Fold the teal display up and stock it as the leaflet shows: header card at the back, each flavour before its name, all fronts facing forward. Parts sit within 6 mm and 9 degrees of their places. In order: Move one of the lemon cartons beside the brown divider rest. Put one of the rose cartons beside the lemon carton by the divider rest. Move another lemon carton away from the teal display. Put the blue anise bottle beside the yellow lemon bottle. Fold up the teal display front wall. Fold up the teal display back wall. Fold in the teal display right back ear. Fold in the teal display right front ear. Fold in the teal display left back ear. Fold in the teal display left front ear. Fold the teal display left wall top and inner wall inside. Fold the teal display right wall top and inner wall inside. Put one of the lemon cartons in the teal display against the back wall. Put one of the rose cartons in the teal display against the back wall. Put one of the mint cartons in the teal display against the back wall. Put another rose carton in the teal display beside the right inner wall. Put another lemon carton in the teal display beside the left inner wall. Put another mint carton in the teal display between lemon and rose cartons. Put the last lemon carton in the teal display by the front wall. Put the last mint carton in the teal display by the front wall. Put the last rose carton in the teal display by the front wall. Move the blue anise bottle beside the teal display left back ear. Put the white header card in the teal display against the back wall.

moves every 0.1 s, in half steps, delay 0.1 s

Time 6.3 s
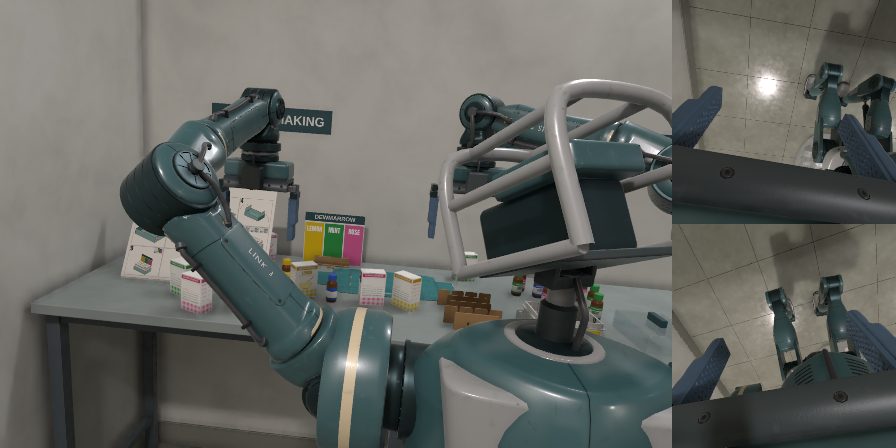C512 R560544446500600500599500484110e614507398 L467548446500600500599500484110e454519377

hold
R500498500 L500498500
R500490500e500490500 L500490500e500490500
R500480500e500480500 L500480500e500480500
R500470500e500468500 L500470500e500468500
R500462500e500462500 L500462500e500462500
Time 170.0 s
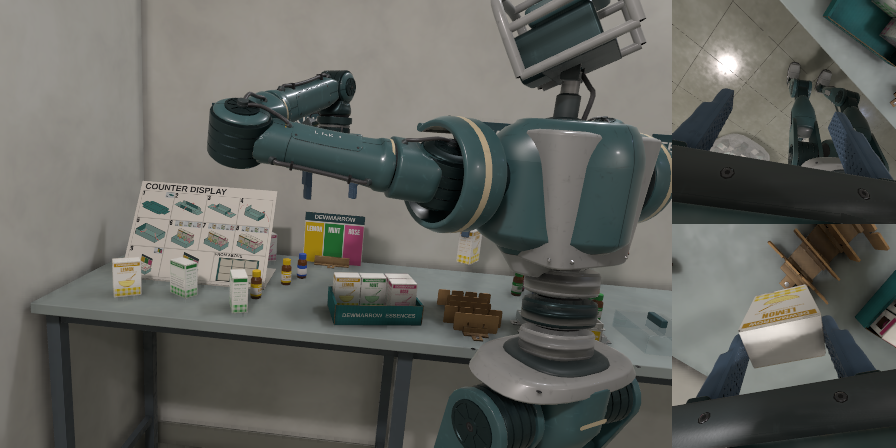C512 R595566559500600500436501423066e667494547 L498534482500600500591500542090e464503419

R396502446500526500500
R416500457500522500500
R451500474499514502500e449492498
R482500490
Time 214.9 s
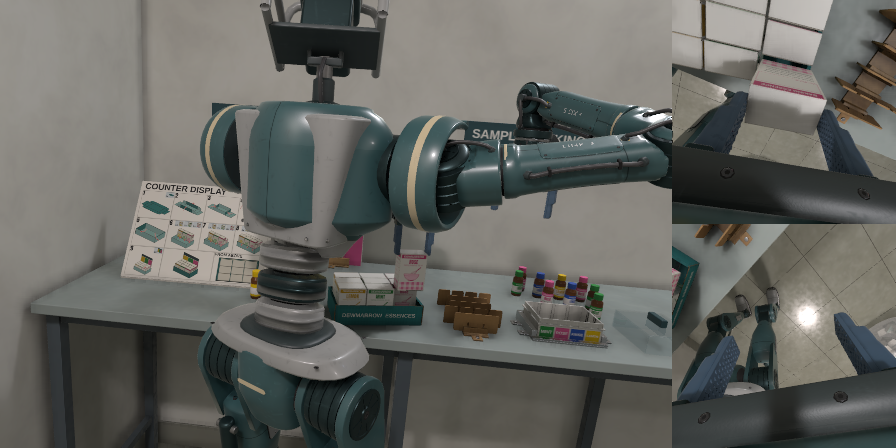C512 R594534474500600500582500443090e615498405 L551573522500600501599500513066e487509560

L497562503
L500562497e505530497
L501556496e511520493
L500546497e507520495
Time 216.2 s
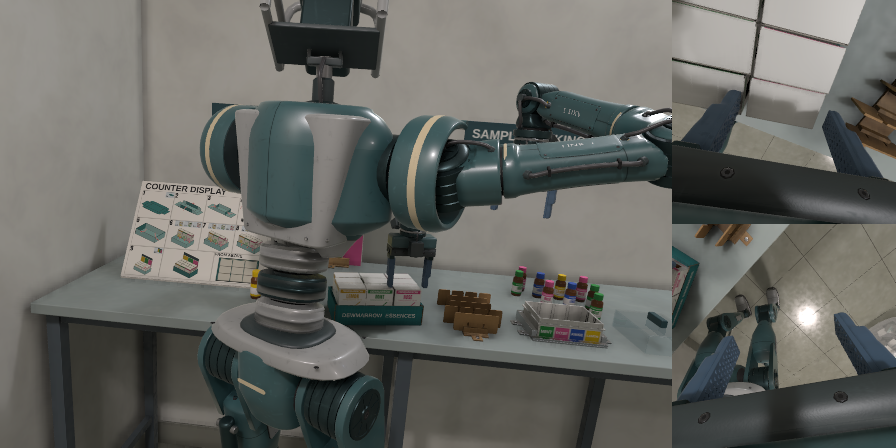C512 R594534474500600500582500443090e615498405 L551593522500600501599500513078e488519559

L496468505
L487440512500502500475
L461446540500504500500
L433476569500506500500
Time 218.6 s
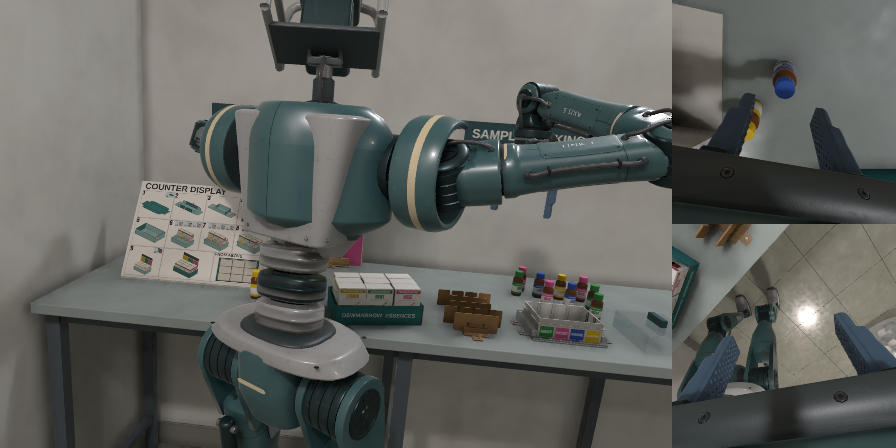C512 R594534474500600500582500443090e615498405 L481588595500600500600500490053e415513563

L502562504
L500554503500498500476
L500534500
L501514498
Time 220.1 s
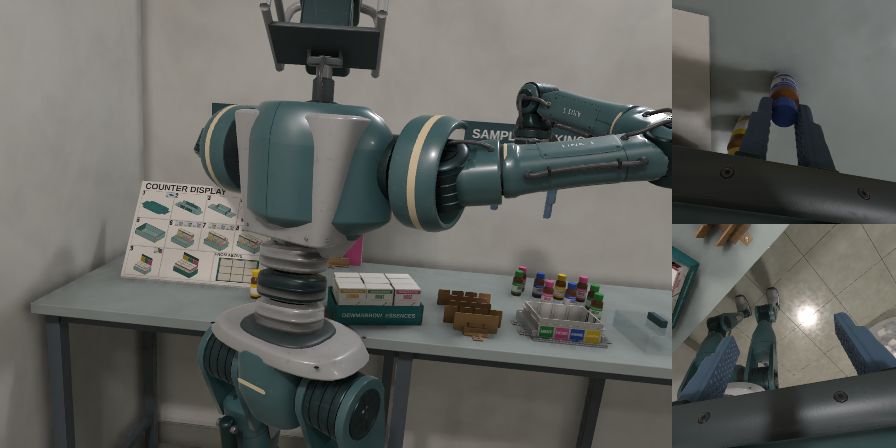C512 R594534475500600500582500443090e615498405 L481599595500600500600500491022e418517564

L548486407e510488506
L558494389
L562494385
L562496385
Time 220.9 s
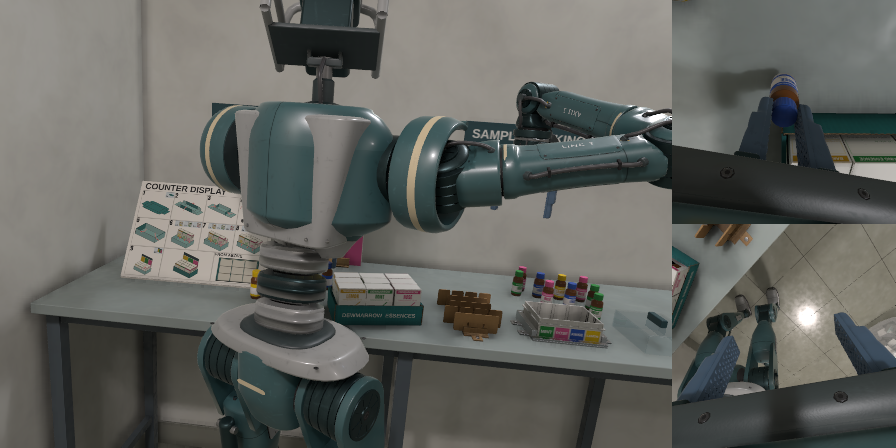C512 R594534474500600500582500443090e615498405 L502595556500600501600500491022e431517569

L504522493
L500516500
L500512500500500500517
hold
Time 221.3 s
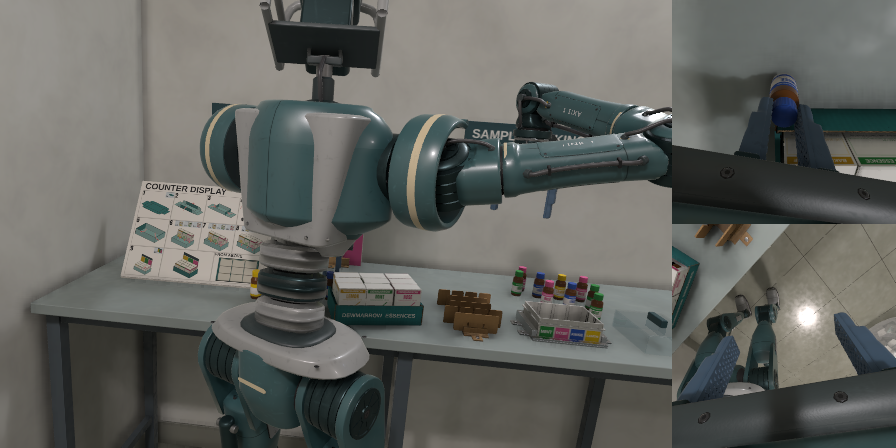C512 R594534474500600500582500443090e615498405 L503600553500600501600500491022e435519569

L500500500
L499498502
hold
hold
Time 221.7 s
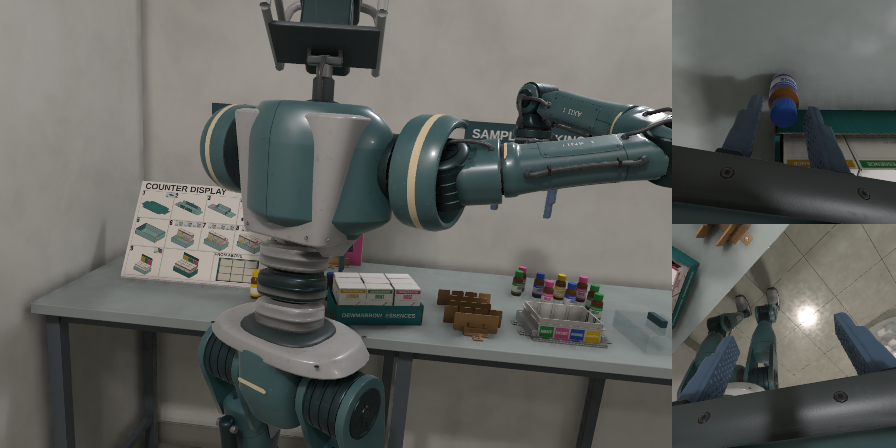C512 R594534474500600500582500443090e615498405 L503601553500600501600500491039e435519569

hold
R520522486 L500462500
R540546471 L500424506500504500531
R558566457 L502404528500518500500
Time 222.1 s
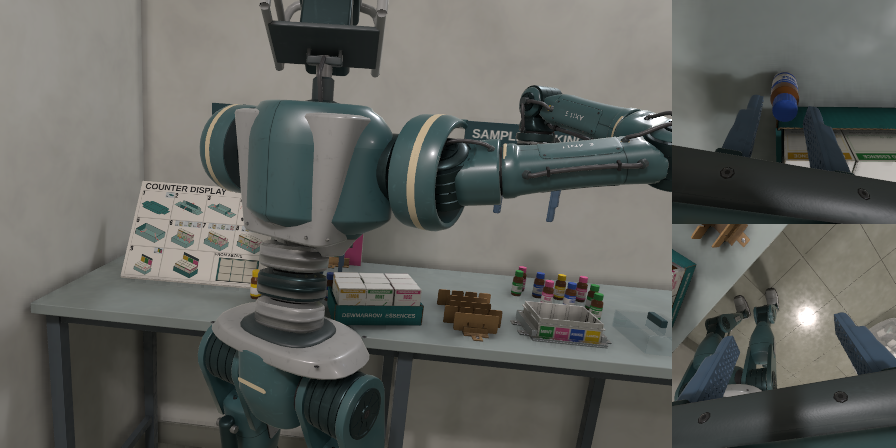C512 R596537473500600499582500443090e615499403 L503596553500600501600500491039e434518569

R567574452 L502406557500534500500
R571580451 L501426588500550500500
R573580452 L501450606500562500500e497476497
R573580449 L502464615500568500500e503484500
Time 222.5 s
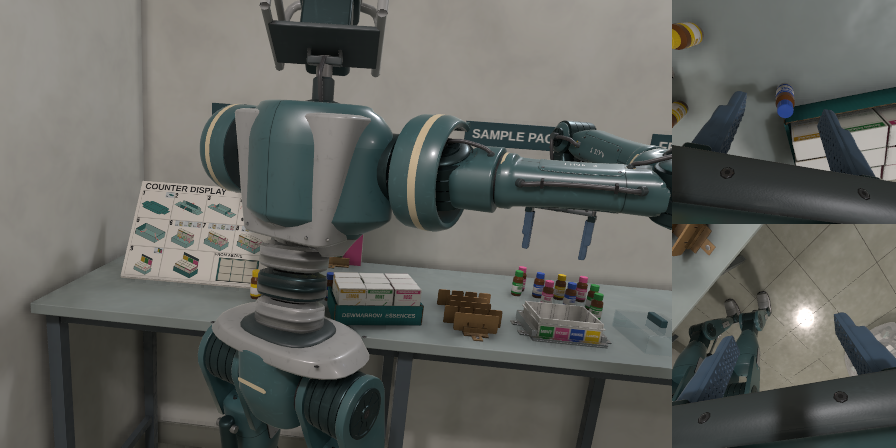C512 R610553463499600500582500443090e611511390 L503578567500600500593500464070e429510568

R571578451 L503466616501568498500e511488502
R562568456 L502464618501568498500e520490504
R548554465 L500464616503570500500
R528532479 L500464616503570500500
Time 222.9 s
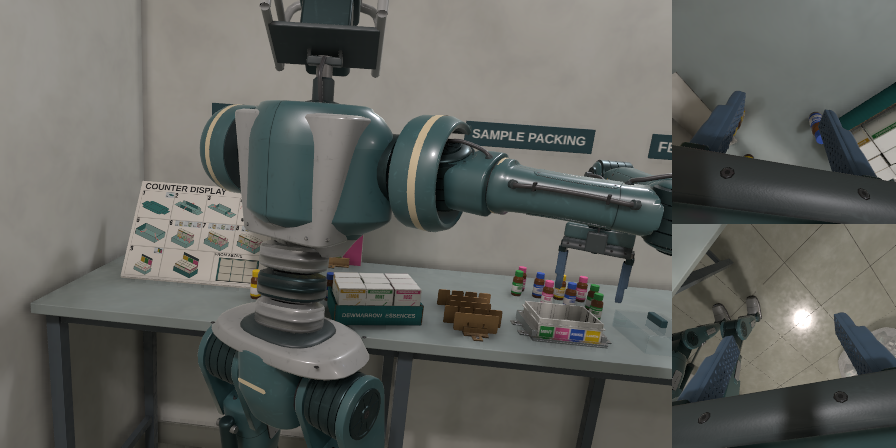C512 R624568453499600500582501443090e605517381 L504570591500600500566500425070e431508569

R511512493 L502466615503570500500
L500466616503568500500
L500468613503568500500
L501472601502560501500
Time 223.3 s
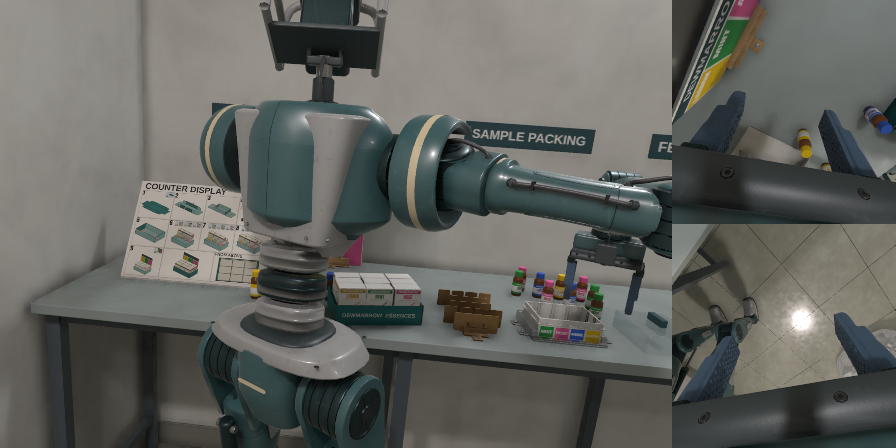C512 R626571451500600500582500443090e603518380 L504562615500600500522500402070e441507570

L502476586502550501500
L502484557503532500500
L500494524503514500500
hold
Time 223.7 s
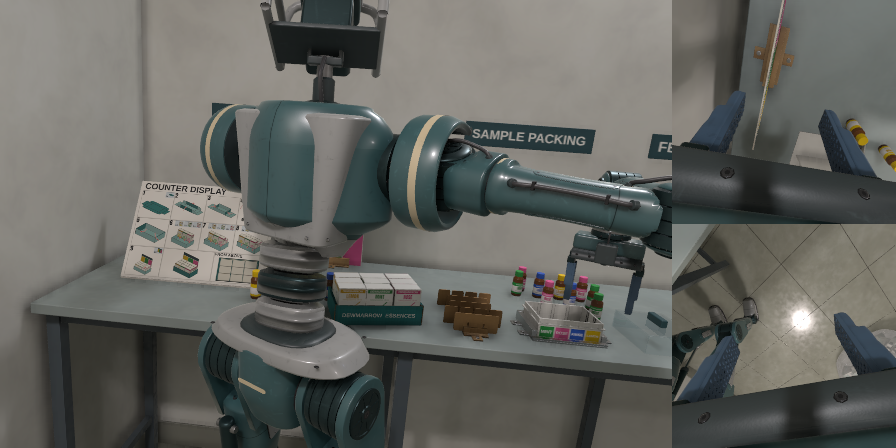C512 R627571451500600500582500443090e603518380 L504558630500600499492499400070e458507570

hold
L500502500502500501500
hold
L500506503500500500460
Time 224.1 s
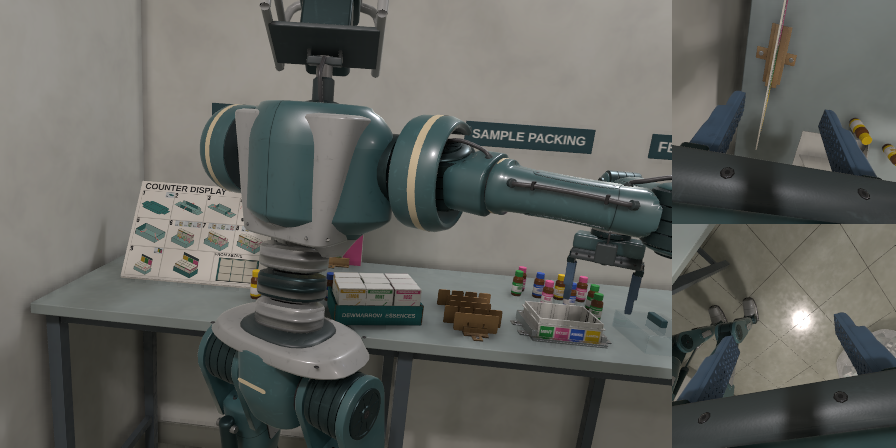C512 R626571451500600500582500443090e603518380 L504558630500600500491500400070e459507570

L501526511500500500460
L503546518499500502460
L502552523499500502466
L503550521499500502467
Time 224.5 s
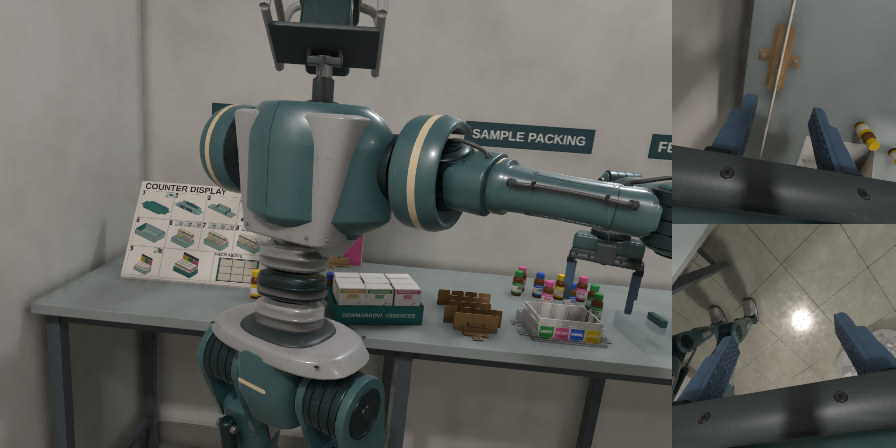C512 R626571451500600500582500443090e603518380 L504564632499600499491499400045e463510569

L500548513
L500548503502500501477
L497542503e512524495
L499536502e512520495
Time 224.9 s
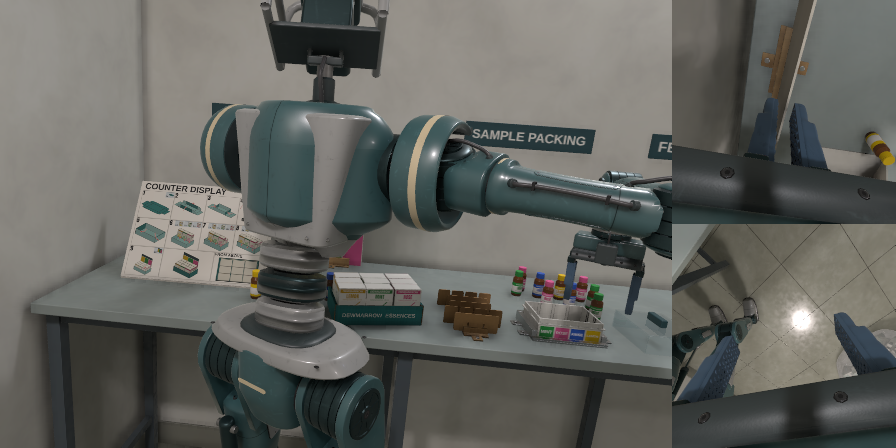C512 R626571451500600500582500443090e604518380 L505574634499600499491499400009e475517566

L501522498
hold
hold
hold
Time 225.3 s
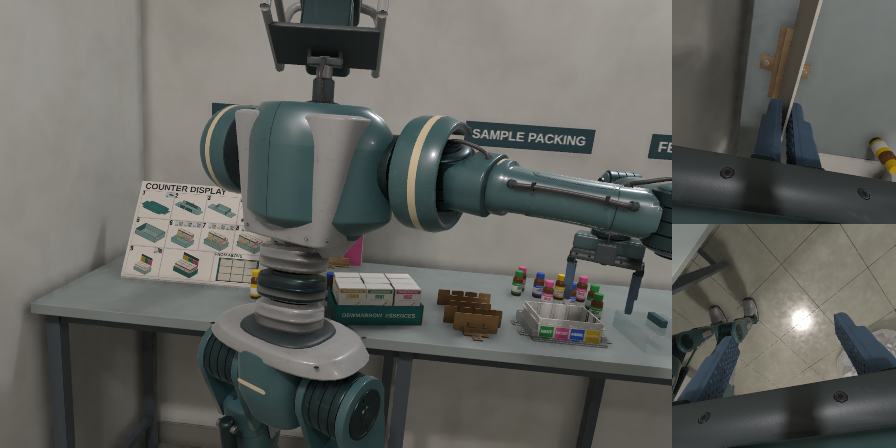C512 R626571451500600500582500443090e603518380 L505578634499600499491499400007e477520565

hold
hold
L500500500500500500497
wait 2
L500500503500500500497
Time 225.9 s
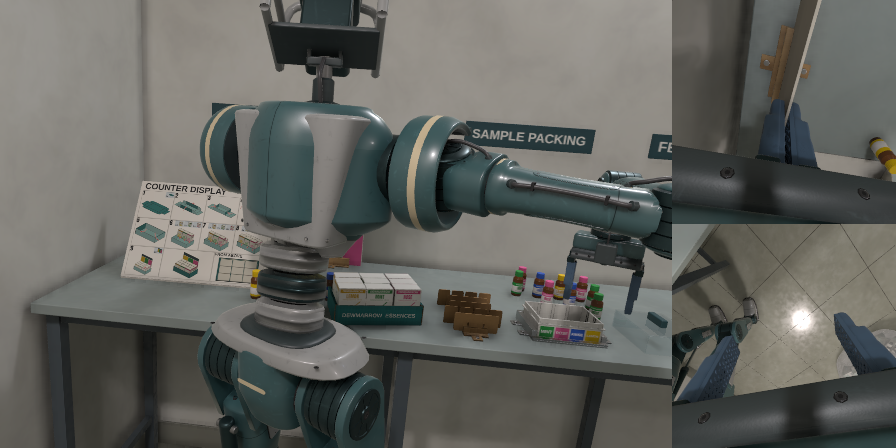C512 R626571451500600500582500443090e603518380 L505578634499600499491499400002e477519565

hold
hold
L500462503
L503426503e482460508
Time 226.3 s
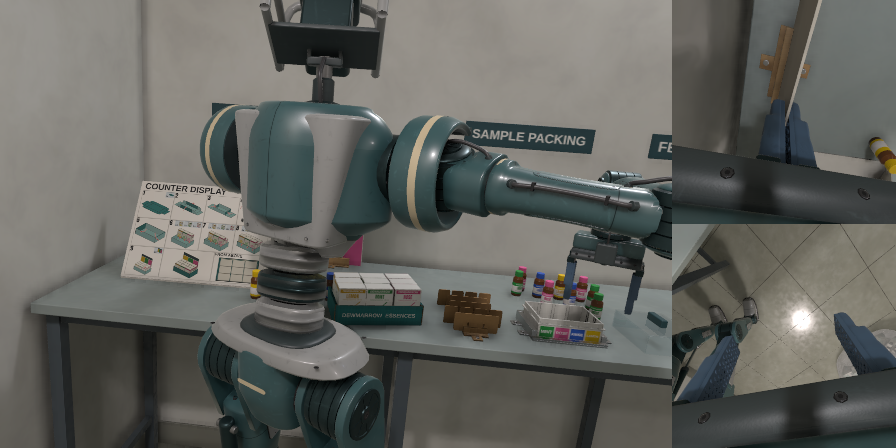C512 R626571451500600500582500443090e603518380 L504578634499600499491499400001e477520565

L505418494e446452517
L506434484e435458518
L508446472498498499500e431462512
L515452452498496499500
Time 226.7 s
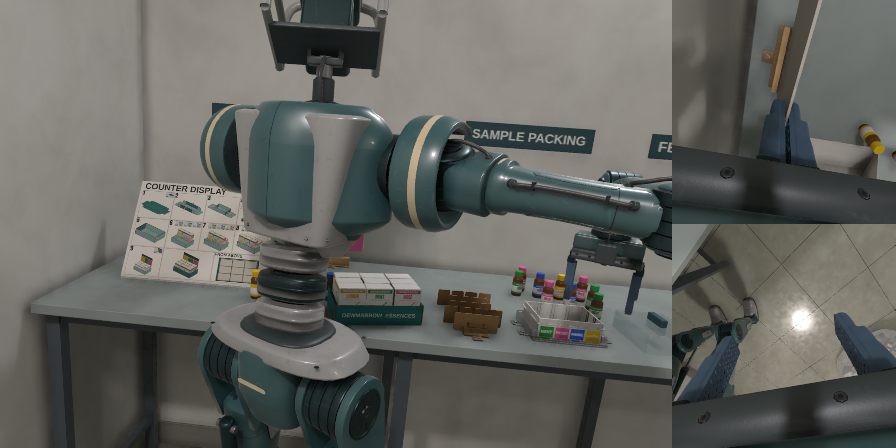C512 R626571451500600500582500443090e603518380 L505565634498600500491500400001e468511568

L519456435498494499500
R500500500 L524460420500494500500
L531462403500494500500
L537466387498492499500e454476498
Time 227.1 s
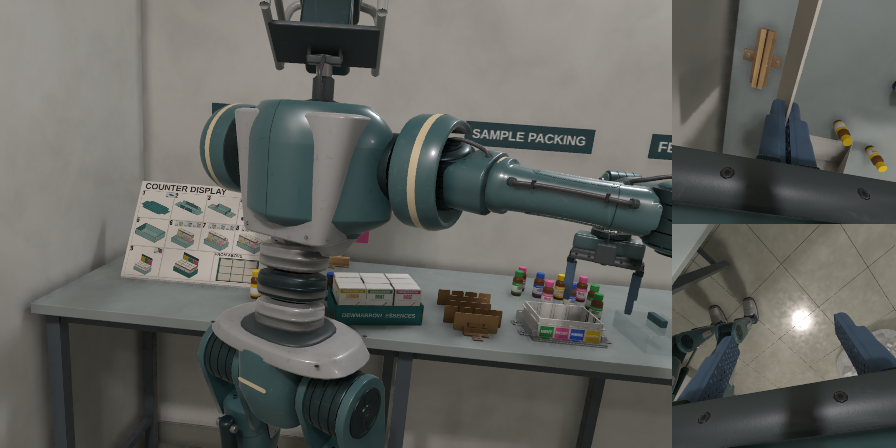C512 R626571451500600500582500443090e604517380 L509554621499600500495500400001e454505570

L537476379498492499500
L537488377497492500500
L537496377497492500500
L539500378497492500500
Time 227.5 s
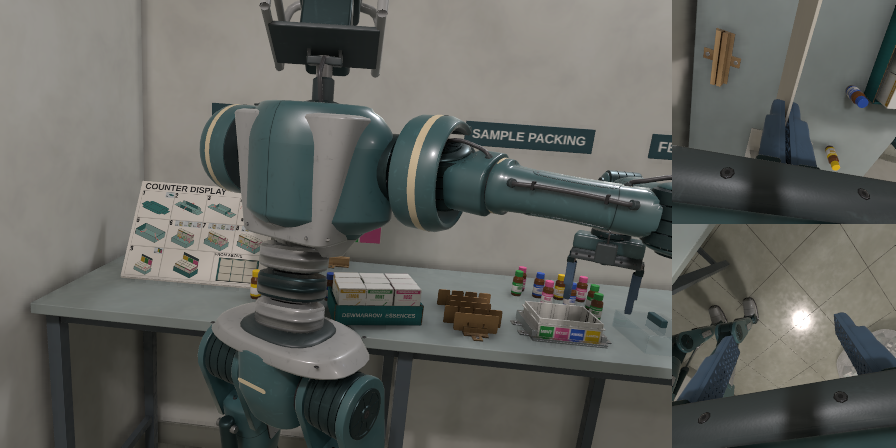C512 R626571451500600500582500443090e604518380 L515549600499600501500501400001e446501570

L539502378498490499500e517490499
L539502378500490500500e524482497
L536502378499492502500
L534508387497492500500
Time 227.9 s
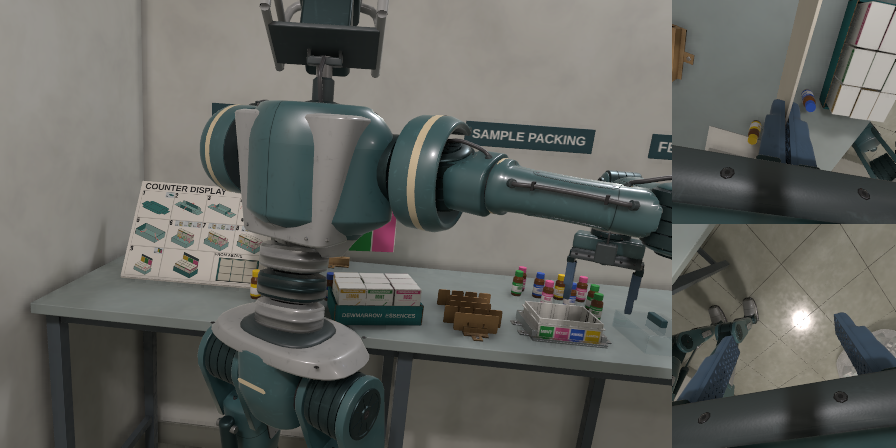C512 R626571451500600500582500443090e604518380 L523549571500600501508501400001e448499569

L527520410e537510500
L518526439498496499500e528514501
L509516471e516508500
Le506502500
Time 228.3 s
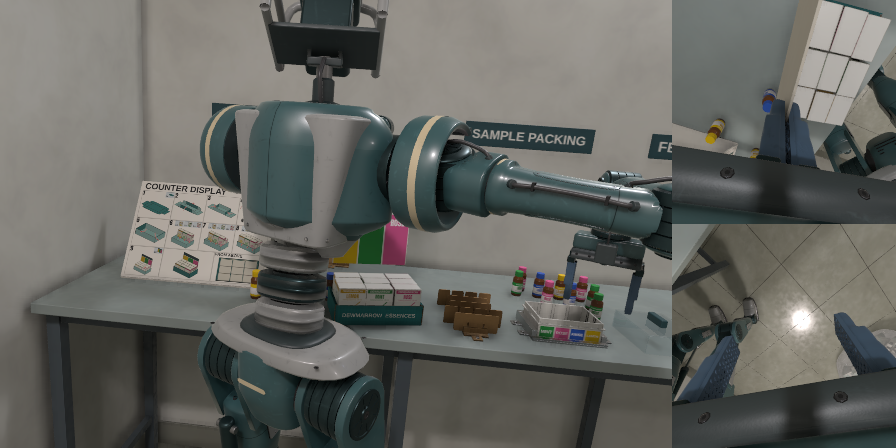C512 R626571451500600500582500443090e604518380 L529553552500600501512501401001e456499569

hold
hold
hold
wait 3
L499510489500498500500
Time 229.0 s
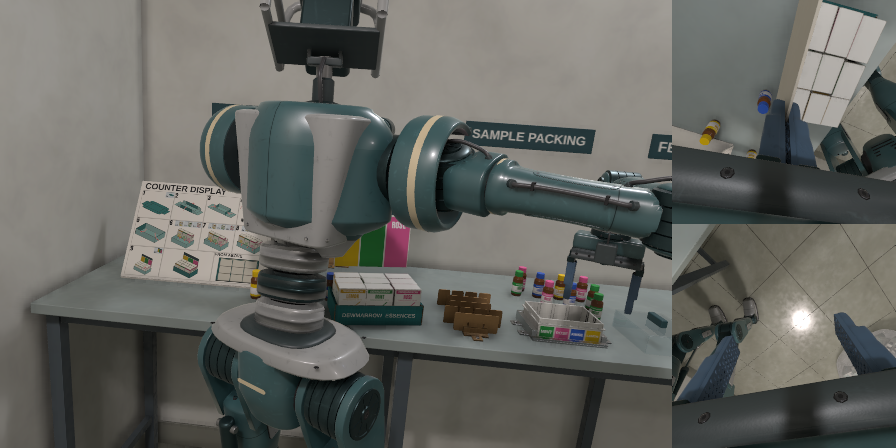C512 R626571451500600500582500443090e604518380 L529554551500600500513500401001e456500569

L500524476
L500534476
L500538487
L501536490
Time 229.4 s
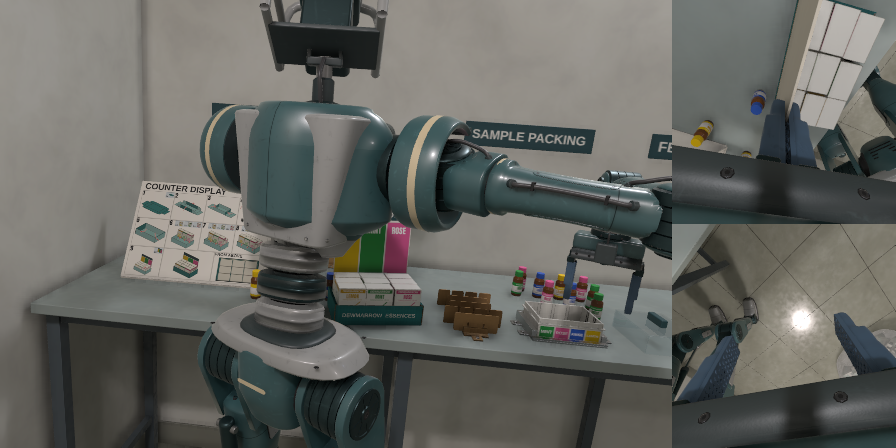C512 R626571451500600500582500443090e604518380 L529558548500600501513501401001e457501569

L500532487
L501530490
L500532497
L500532500
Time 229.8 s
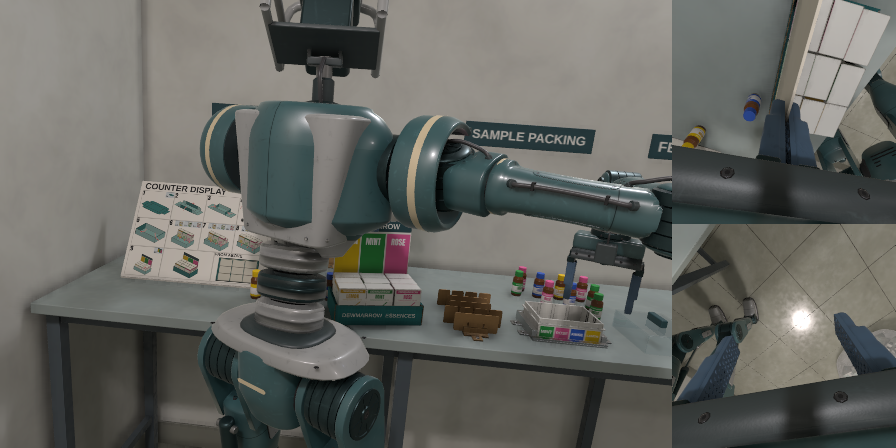C512 R626571451500600500582500443090e604518380 L529565546500600501513501401001e458505570

L500534500
L500540497504500501500
L500548497509500502500
L501546498
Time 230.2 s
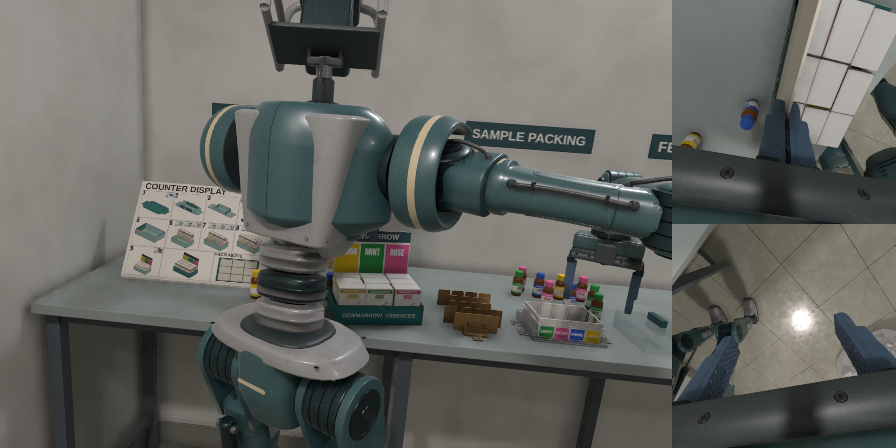C512 R626571451500600500582500443090e604518380 L529572546500600502513502401001e459509570

L500534500
L499518502
hold
hold
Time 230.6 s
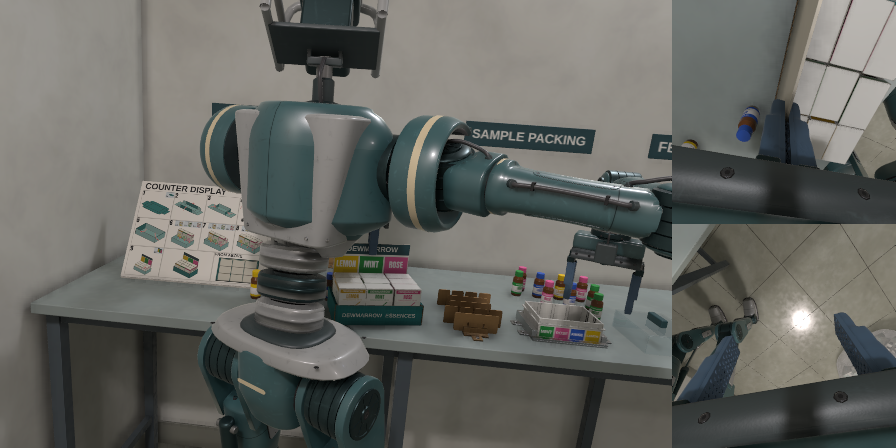C512 R626571451500600500582500443090e604518380 L529580546499600504513505401001e461512570

hold
L500500500501500498517
hold
hold
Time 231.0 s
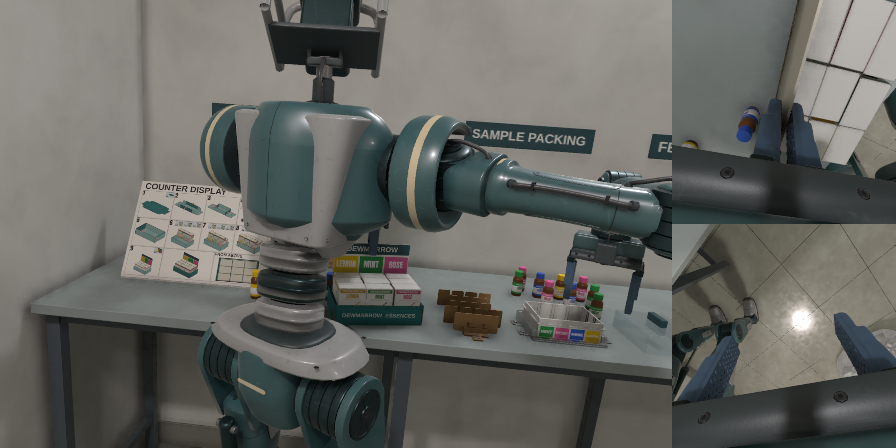C512 R626571451500600500582500443090e604518380 L529580546500600505513505401011e460512570

hold
L500486500500500500532
L500458500e498474499
L498436499e497460497
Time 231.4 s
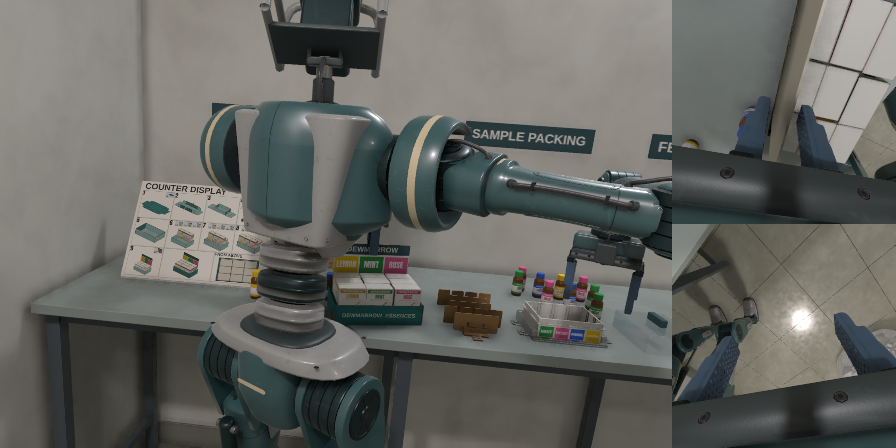C512 R626571451500600500582500443090e604518380 L529578546500600505513505401031e460512570

L494426495
L480426483499500502515
L462428470
L453434462
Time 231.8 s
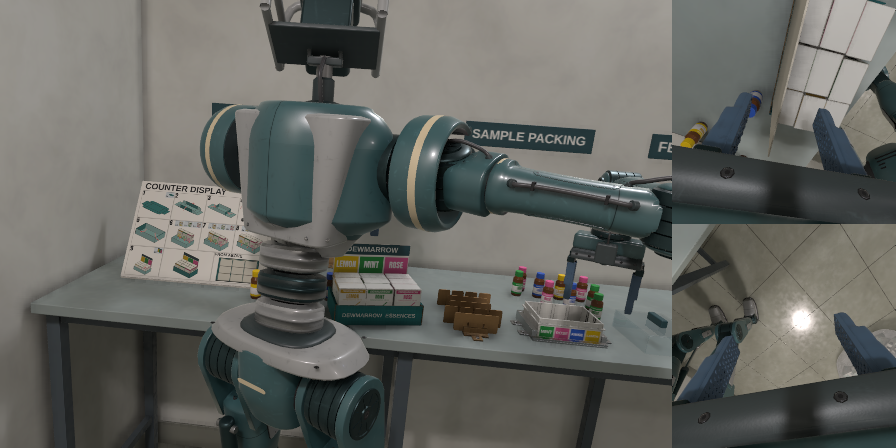C512 R626571451500600500582500443090e604518380 L527563543499600505513505401060e458504569

L453444462
L465462473
L485484487
L497496497
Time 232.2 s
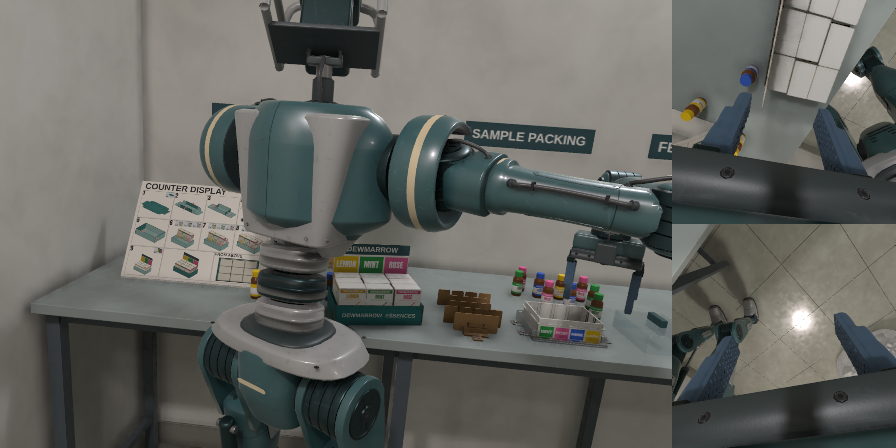C512 R626571451500600500582500443090e604518380 L518552537499600505513505401060e452498569

hold
hold
hold
hold
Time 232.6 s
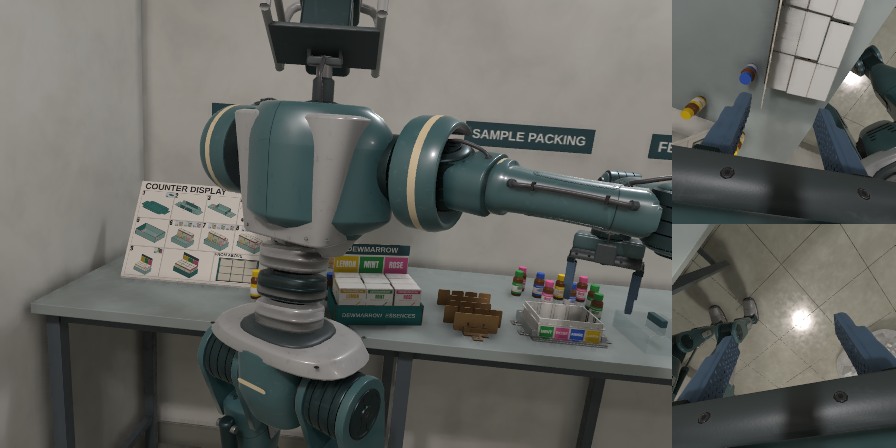C512 R626571451500600500582500443090e604518380 L518552537499600505513505401060e451498569

hold
hold
hold
hold
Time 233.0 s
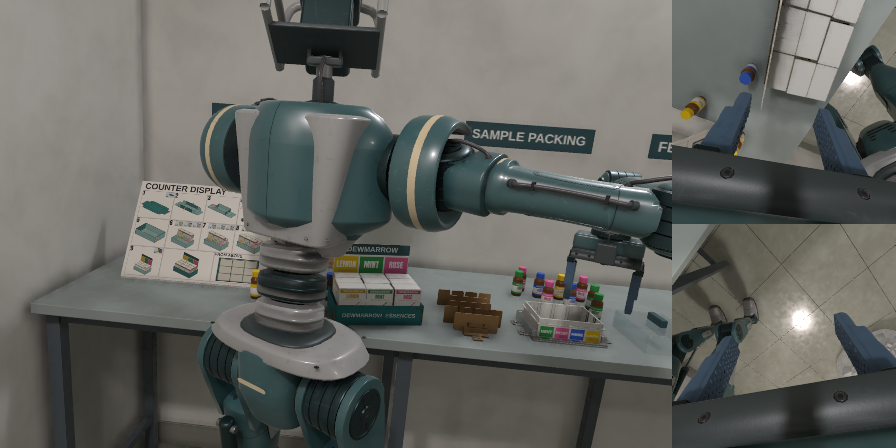C512 R626571451500600500582500443090e604518380 L518552537499600505513505401060e452498569

done
